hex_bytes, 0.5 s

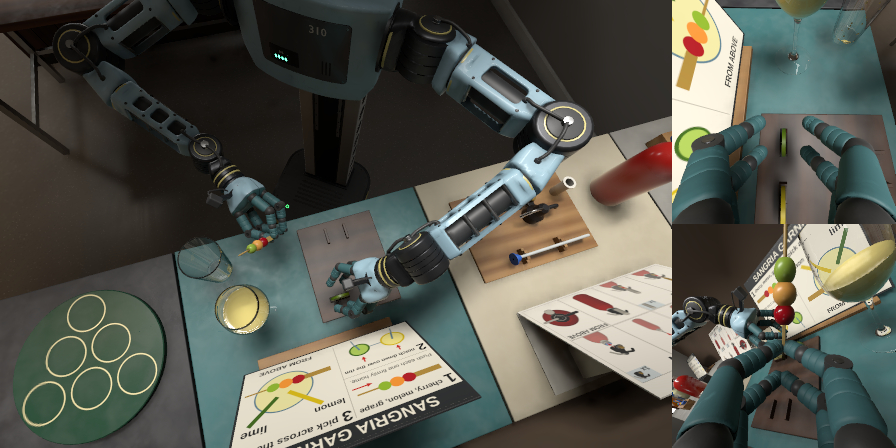R -95 642 199, 67 18 -72, -62 66 -42, 0, tips 19 -6 130, 19 6 130, -19 2 128, -19 -8 129. L 46 691 80, -55 82 -17, -30 0 95, 37, tips 19 26 131, 19 -27 131, -19 -26 131, -19 26 131. Camera 795, 5 95 32, 100 -5 0

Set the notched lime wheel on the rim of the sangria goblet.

8C859A88A8F58EBE08FFF8008008008008008008008008008008008007FD802803800800800AB3800800800800800800800800800800800800
